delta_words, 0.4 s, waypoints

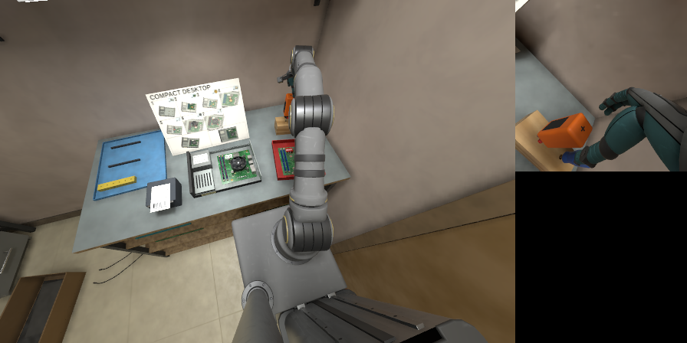R 155 484 713, 19 98 2, -12 0 99, 70, tips 13 -2 104, 17 80 105, 4 81 105. Base. Camera 745, 0 86 50, 100 0 0

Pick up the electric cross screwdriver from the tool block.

R right 1 down 24 away 2 tipaway 0 close 14t500506500i500493500m500495500 B500500500
